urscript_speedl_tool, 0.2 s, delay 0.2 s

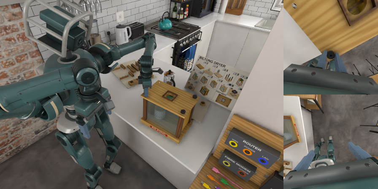R -155 461 392, 0 100 0, -47 0 -89, 110. L 22 643 770, -1 100 0, 10 0 -99, 25. Base. Camera 899, 0 65 76, 100 0 0

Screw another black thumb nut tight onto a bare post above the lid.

speedl(in_tool([0.000, 0.000, 0.000, 0.00, 0.00, 0.00]), a=5) # right
rq_move(0) # right
speedl(in_tool([0.000, 0.000, 0.000, 0.02, 0.03, 2.01]), a=5) # left
rq_move(213) # left
set_base([0.000, 0.000, 0.00])
